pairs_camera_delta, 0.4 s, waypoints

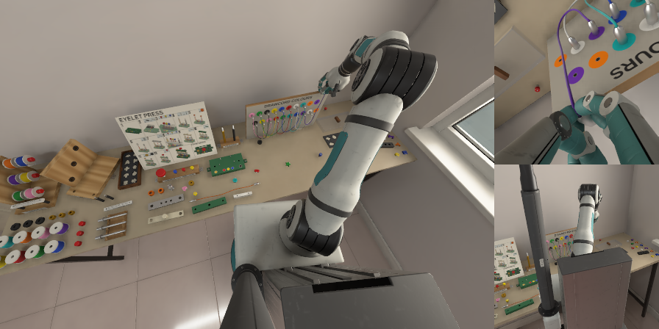R 396 -367 838, -8 17 98, -23 -96 15, 33, tips 0 28 100, 7 1 143, 13 21 150, -13 17 146, -8 1 144. Base. Camera 837, 0 -48 -88

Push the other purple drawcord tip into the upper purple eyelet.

position x=+11 y=+52 z=+4 rotation rx=+6.8 ry=-2.1 rz=+0.1 grip=-3 thumb thumb_x=+0 thumb_y=+0 thumb_z=+0 index index_x=-17 index_y=+1 index_z=-12 middle middle_x=-3 middle_y=+1 middle_z=-1 ring ring_x=+5 ring_y=-1 ring_z=-1 little little_x=+18 little_y=+2 little_z=-13 | base forward=+0 left=+0 turn_left=+0.0
